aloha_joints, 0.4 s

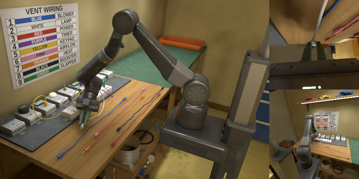R joints -11 60 78 59 67 46, 519 237 53, -23 76 -60, -95 -31 -2, 12. Torso joints 503. Base. Camera -54 988 695, 35 -83 -43, -90 -42 7
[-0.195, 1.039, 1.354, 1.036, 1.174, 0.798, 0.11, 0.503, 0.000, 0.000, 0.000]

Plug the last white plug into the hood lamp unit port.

[-0.238, 0.870, 1.323, 0.805, 1.166, 0.911, 0.00, 0.503, 0.000, 0.000, 0.000]
